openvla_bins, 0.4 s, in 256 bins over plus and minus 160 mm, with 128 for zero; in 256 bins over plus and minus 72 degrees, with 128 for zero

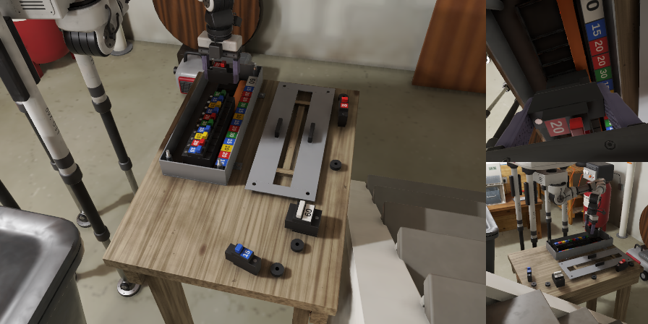R -61 -244 1214, 1 75 66, 95 19 -23, 75. Base. Camera 856, -4 -67 -74

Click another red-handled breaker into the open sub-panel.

129 133 136 127 126 125 152 128 128 128
